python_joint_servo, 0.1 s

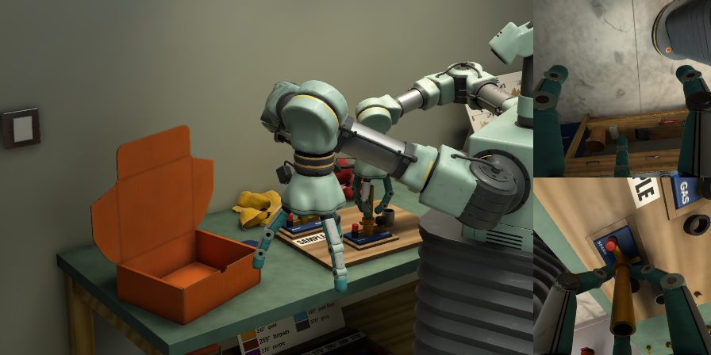R joints 99 44 -106 111 -116 93 -63, 463 -211 98, 0 0 -100, 20 -98 0, 26, tips 0 -21 146, 18 10 147, -18 11 147. L joints 113 20 62 105 18 128 91, 183 581 334, 0 0 -100, 0 -100 0, 142, tips 0 82 147, 71 -41 147, -71 -41 147. Torso joints 393. Base. Camera -419 1669 913, 50 -80 -33, -85 -53 0
right.servo_j([1.723, 0.768, -1.854, 1.944, -2.022, 1.629, -1.107])
right.gripper.move(0.026)
right.move_thumb(0.000, -0.021, 0.146)
right.move_index(0.018, 0.010, 0.147)
right.move_middle(-0.018, 0.011, 0.147)
left.servo_j([1.971, 0.349, 1.081, 1.833, 0.313, 2.234, 1.589])
left.gripper.move(0.142)
left.move_thumb(0.000, 0.082, 0.147)
left.move_index(0.071, -0.041, 0.147)
left.move_middle(-0.071, -0.041, 0.147)
torso.move(0.393)
base.move(0.000, 0.000, 0.000)

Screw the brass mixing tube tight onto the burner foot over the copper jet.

right.servo_j([1.774, 0.754, -1.927, 1.942, -1.973, 1.567, -1.717])
right.move_middle(-0.018, 0.010, 0.147)
